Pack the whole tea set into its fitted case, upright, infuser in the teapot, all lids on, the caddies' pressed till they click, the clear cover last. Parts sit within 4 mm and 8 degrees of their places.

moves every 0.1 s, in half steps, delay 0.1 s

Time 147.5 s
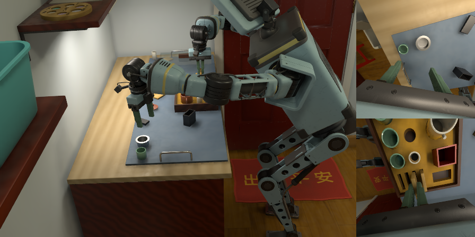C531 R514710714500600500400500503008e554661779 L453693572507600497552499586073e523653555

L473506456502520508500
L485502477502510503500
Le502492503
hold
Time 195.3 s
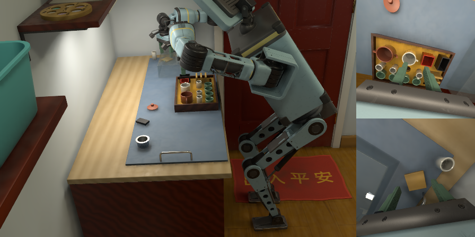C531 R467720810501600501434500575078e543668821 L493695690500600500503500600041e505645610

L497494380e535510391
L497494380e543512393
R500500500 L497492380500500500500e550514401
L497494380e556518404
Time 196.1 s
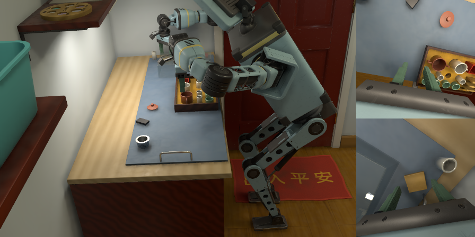C531 R467722810500600501434499575078e543668821 L491692635500600501504499600041e525652566

L496494383
L497498394500502500500
L497504410e552512466
L496512436e539510476
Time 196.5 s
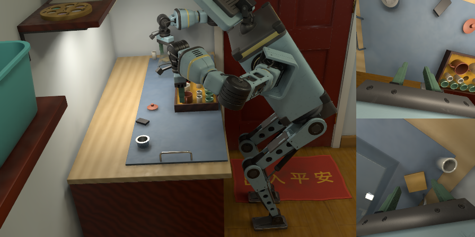C531 R467722810500600501434499575078e543668821 L490691610500600501504499600041e539658554

L497516458
L498512480
hold
hold
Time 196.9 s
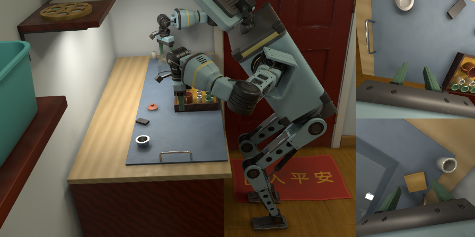C531 R467722810500600501434499575078e543668821 L489694599500600501505499600041e546660550

hold
hold
R501510502
R501520502
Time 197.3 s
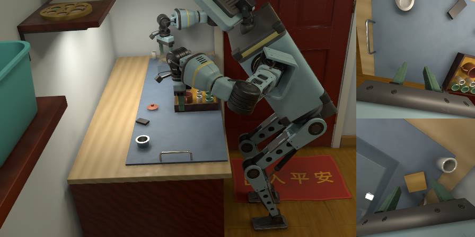C531 R467722810500600501434499575078e543668821 L489694600500600500505500600041e545660550

R501526502
R500526500
R501520502
R498512501
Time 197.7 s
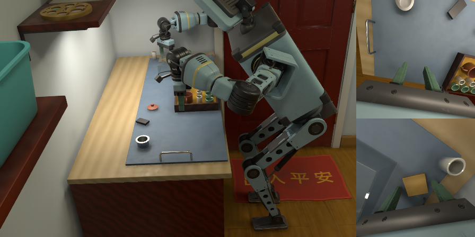C531 R467727810501600501434500575078e543670821 L489694600500600500505500600041e545660550

R500506500
R500502500
hold
hold
hold
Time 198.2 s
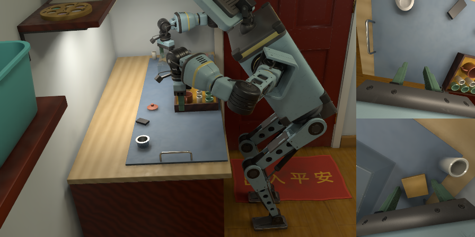C531 R467728810500600501434499575078e543670821 L489694600500600500505500600041e545660550

R500500500500500500460
R500500500500500500460
R500500500500500500460
R500500500500500500460
R500500500500500500490
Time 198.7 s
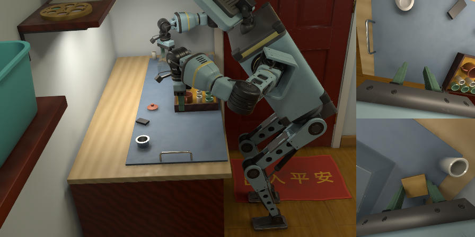C531 R467728810500600501434499575055e543670821 L489694600500600500505500600041e545660550

R500500500500500500490
R500500500500500500490
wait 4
R500488500 L500498509497508499486
R500472500 L502496520496520500500
R500450500 L501494534491536500500
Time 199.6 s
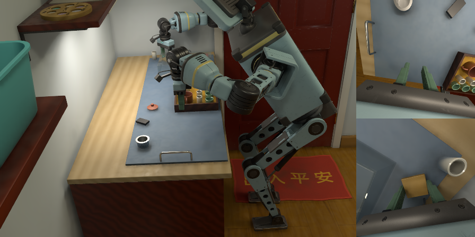C531 R467727810500600501434499575055e543670821 L489693601500600499509501600027e545660550

R503430496e500472500 L499492544488548502500
R505408484497496502500e503464498 L498490558485560506500
R508398466494490506500e506462499 L498488565486568508500
R515410437490484510500 L496488571487570510500e459474537
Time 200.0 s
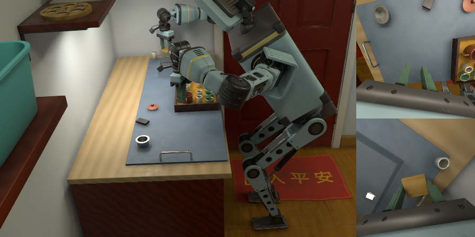C531 R467710808499600499432500574055e543665821 L489691612495599490546511588027e538657555

R521432410485478513500 L496488571486572512500e462474538
R524452392481476515500 L496486574487572514500
R528472383478474515500 L496490574490572515500
R528478379477472515500 L494488575493572516500
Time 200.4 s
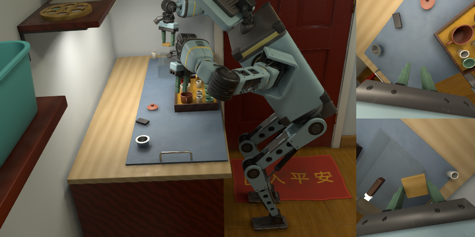C531 R472697788489599487422500562055e547660822 L488689627480597487583524551027e529652563

R528478379476472514500 L495488576495572516500
R529476380475472512500 L496488578498572517500e481490524
R530476378473472513500 L497488580501570518500
R531476377472472511500 L498486582504570519500
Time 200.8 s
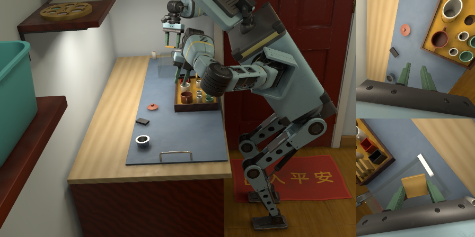C531 R477692765484594470412500547055e547661822 L488687642465594497593535507027e523650569

R531476377473472509500 L500488581505572518500
R530474378473472509500e471496482 L500488581507572517500
R531476379472472507500e469496481 L501488582509572516500e486514512
R533482380471472505500e463504475 L503486583511572515500e485516511
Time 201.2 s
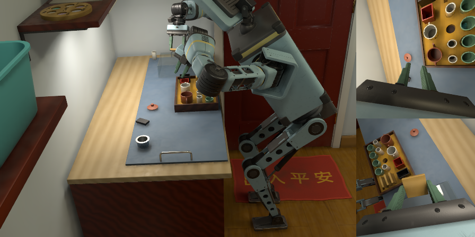C531 R485686735487584447403500525055e543661820 L487683662458587525576549456027e520652573

R533492383471472505500e459514472 L506486584515572514500e484526512
R525516406477478504500e465522478 L506488584516572512500e479530519
R517538433485484502500e476526486 L508486583517572509500
R508542466491492500500 L510488586518572508500
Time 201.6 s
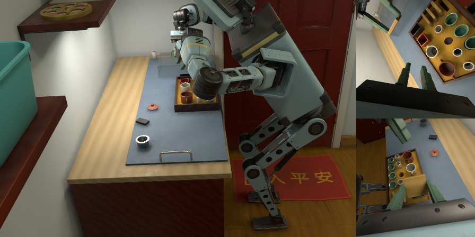C531 R491685715494574433400500508055e535663814 L489681678468581550544559432027e516657576

R502534487 L511496585517570506500
R499518498497500499500 L512506578515558503500
L509512569513544502500
R500500500500500500500 L505516545507524501500
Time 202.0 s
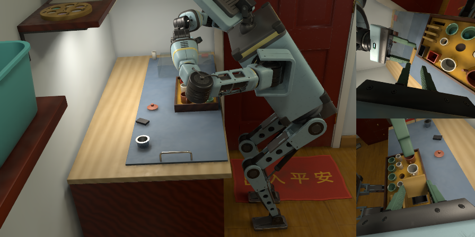C531 R492693710497570429400500505055e533667813 L491680698498572569503569428027e508666586

R500500500 L503514526503510501500
hold
L501502502
L500500500
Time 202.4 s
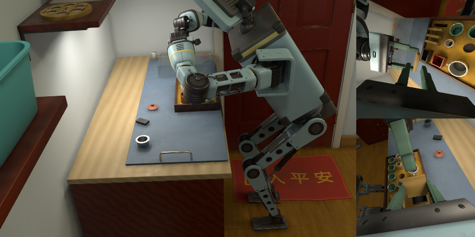C531 R492693710497571429400500505055e533667813 L492682703503571571497571429027e505670592

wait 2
L502512508502500499500
L503524517e497510504
L501530522e495506512
L500526525501500502500
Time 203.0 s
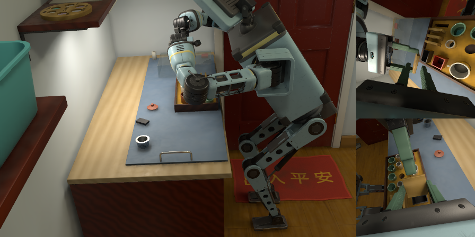C531 R492693710497571429400500505055e533667813 L492685704503570571498571430027e505671593

L502520520
L501512513
L501506506
hold
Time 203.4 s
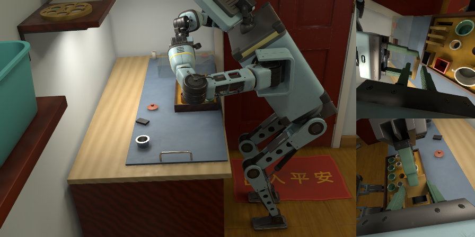C531 R492693710497571429400500505055e533667813 L492689709503570572497572430027e504672596

hold
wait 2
L500500500500500500473
hold
hold
